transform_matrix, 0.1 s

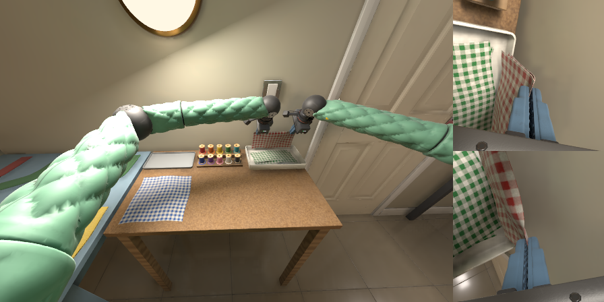R 854 -387 143, 54 0 -84, 84 0 54, 2. L 856 -204 143, 54 0 -84, 84 -1 54, 2. Base. Camera 152 -9 529, 81 -3 -58, -4 -100 0
right matrix: 0.006 0.842 0.540 0.854 1.000 -0.005 -0.003 -0.387 0.000 0.540 -0.842 0.143; gripper: 0.002
left matrix: 0.012 0.841 0.541 0.856 1.000 -0.013 -0.002 -0.204 0.005 0.541 -0.841 0.143; gripper: 0.002
base: 0.000 0.000 0.000

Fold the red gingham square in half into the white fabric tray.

right matrix: 0.006 0.841 0.541 0.858 1.000 -0.005 -0.004 -0.387 -0.001 0.541 -0.841 0.137; gripper: 0.006
left matrix: 0.013 0.837 0.547 0.859 1.000 -0.013 -0.003 -0.204 0.005 0.547 -0.837 0.138; gripper: 0.005
